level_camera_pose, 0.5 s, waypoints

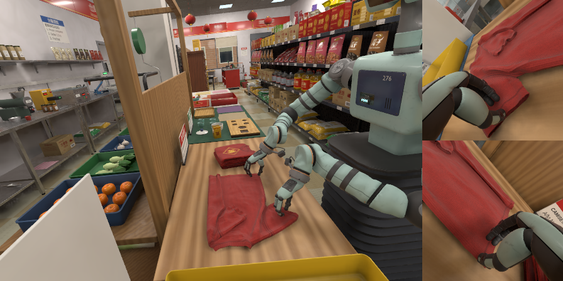R 148 497 782, -1 100 0, -100 -1 3, 24, tips 12 21 104, 17 58 106, 3 58 105. L 198 498 543, 0 100 0, 84 0 54, 15, tips 13 -27 103, 18 -54 104, 3 -56 104. Base. Camera 1333, -4 37 93, 99 10 0
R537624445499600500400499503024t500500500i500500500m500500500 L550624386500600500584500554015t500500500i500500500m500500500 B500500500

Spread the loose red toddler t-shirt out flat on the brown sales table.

R537624445499600500400499501025i500500499 L550624386500600500584500554025t500507502i500496501m500498501 B500501500
